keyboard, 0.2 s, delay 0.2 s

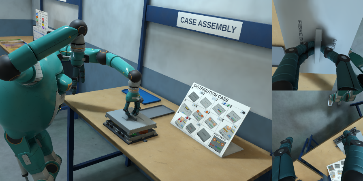R -212 398 1094, 1 100 0, -2 0 100, 126, tips 0 -75 146, 12 74 147, -12 74 147. L 36 678 1438, 0 100 0, -79 1 -61, 10, tips 0 14 146, 12 -14 147, -12 -14 147. Base. Camera 780, 3 34 94, 100 -9 0

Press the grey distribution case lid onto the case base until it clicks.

L> f6 x10 thumb 0 -7 -4 index 0 5 -3 middle 0 7 -3
